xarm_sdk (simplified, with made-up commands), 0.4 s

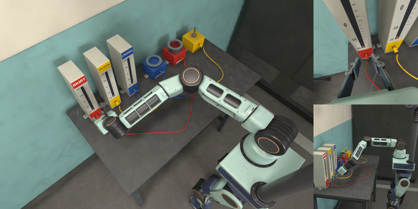R 662 391 110, 73 1 -69, 0 -100 0, 40. Base. Camera 83 504 1054, 40 -34 -85, -66 -75 -1
arm.set_servo_cartesian([662.0, 391.3, 110.0, -179.7, -46.6, 0.0])
arm.set_gripper_position(249)
base.move(0.0, 0.0, 0.0)

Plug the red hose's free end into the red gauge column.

arm.set_servo_cartesian([604.1, 391.0, 164.5, -180.0, -46.4, 0.0])
